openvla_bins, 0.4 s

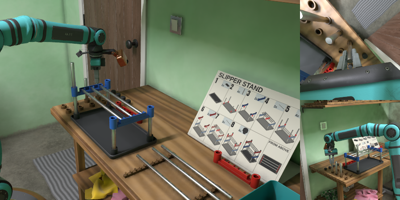R -271 -103 1545, -3 91 41, -10 -41 90, 15. Base. Camera 671, 2 -91 -41

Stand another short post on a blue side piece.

136 77 93 128 128 128 0 128 128 128
